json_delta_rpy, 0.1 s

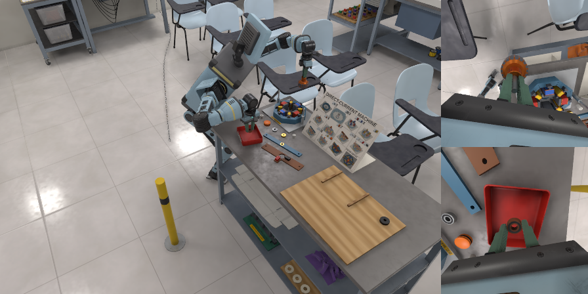R 384 -353 69, 0 -1 -100, -56 -83 1, 31. L 569 197 186, 1 -1 -100, 54 -84 1, 12. Base. Camera 956 -1867 1395, -34 66 -67, 91 42 -4

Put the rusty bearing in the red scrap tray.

{"right": {"position": {"x": -0.1, "y": 0.0, "z": -10.8}, "grip": 0.18}, "left": {"grip": 0.00}}
